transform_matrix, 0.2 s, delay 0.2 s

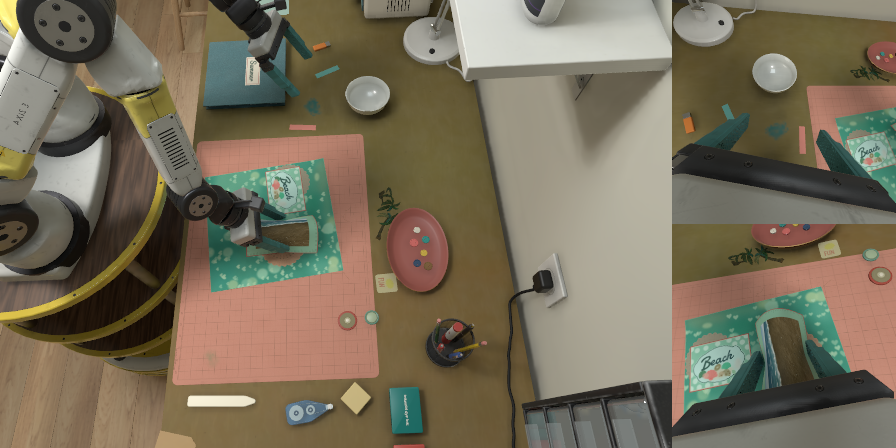R 532 -84 46, 50 6 -87, 12 -99 -1, 70. L 587 300 135, 52 -14 -84, -26 -97 0, 110. Camera 680 -512 1024, -2 41 -91, 100 -3 -3
right matrix: 0.859 0.121 0.497 0.532 0.102 -0.993 0.065 -0.084 0.501 -0.005 -0.865 0.046; gripper: 0.070
left matrix: 0.815 -0.261 0.518 0.587 -0.220 -0.965 -0.140 0.300 0.537 0.000 -0.844 0.135; gripper: 0.110

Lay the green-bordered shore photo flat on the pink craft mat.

right matrix: 0.855 0.121 0.504 0.522 0.102 -0.993 0.065 -0.084 0.508 -0.004 -0.862 0.029; gripper: 0.110
left matrix: 0.815 -0.262 0.518 0.587 -0.221 -0.965 -0.140 0.300 0.536 0.000 -0.844 0.135
